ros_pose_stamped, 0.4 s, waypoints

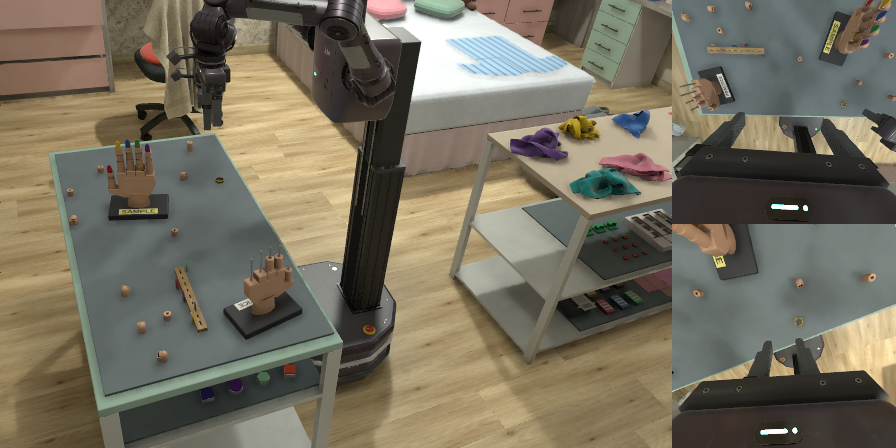R 481 -36 1086, 0 0 -100, -26 -97 0, 33. L 526 242 1267, 0 0 -100, 0 -100 0, 110. Base. Camera 816 1648 1978, -35 -73 -59, -93 36 10
right_pose: {position: {x: 0.4811, y: -0.0365, z: 1.0855}, orientation: {x: -0.991, y: 0.132, z: 0.001, w: 0.002}}
right_gripper: {position: 0.0326}
left_pose: {position: {x: 0.5260, y: 0.2418, z: 1.2668}, orientation: {x: -1.000, y: 0.000, z: 0.001, w: 0.002}}
left_gripper: {position: 0.1100}
base: {forward: 0.0000, left: 0.0000, turn_left: 0.000}

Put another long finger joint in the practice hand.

right_pose: {position: {x: 0.4810, y: -0.0350, z: 1.0856}, orientation: {x: -0.991, y: 0.132, z: 0.001, w: 0.000}}
left_pose: {position: {x: 0.5261, y: 0.2437, z: 1.2662}, orientation: {x: -1.000, y: 0.000, z: 0.001, w: 0.000}}
base: {forward: -0.0270, left: -0.0569, turn_left: -0.107}
